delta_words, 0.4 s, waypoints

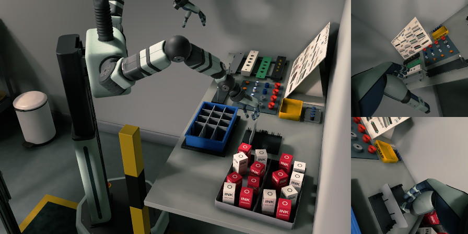R 281 948 1318, 7 100 1, 100 -7 -1, 10, tips 13 28 104, 18 50 105, 3 51 105, -10 51 102. L 64 731 1780, 0 100 0, -99 0 -16, 81, tips 13 10 103, 18 -89 104, 3 -89 105, -11 -90 102. Base. Camera 1076, -2 58 81, 100 3 0

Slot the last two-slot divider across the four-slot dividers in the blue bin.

R right 19 down 24 near 2 cw 10 open 1t499500500i499500500m500500500r500500500 L right 0 B500500500
